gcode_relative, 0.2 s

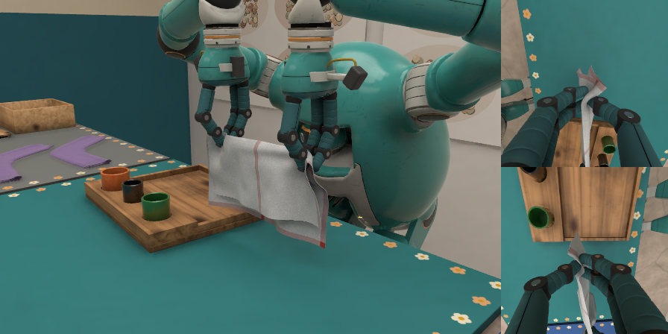R 508 68 174, -2 1 -100, -100 8 2, 0, tips 0 -13 145, 12 0 145, -12 -1 146. L 512 248 172, -1 1 -100, 100 -4 -1, 0, tips 0 9 145, 12 -3 147, -12 -2 146. Base. Camera 994 634 341, -66 -69 -28, -72 69 0

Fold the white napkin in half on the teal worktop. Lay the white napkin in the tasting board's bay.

T1 G91 G1 X0.0 Y-44.1 Z-0.1 A-0.1 B-0.2 C-1.3 S0.0
T2 G91 G1 X3.9 Y-44.1 Z0.0 A0.1 B0.0 C-1.4 S0.0
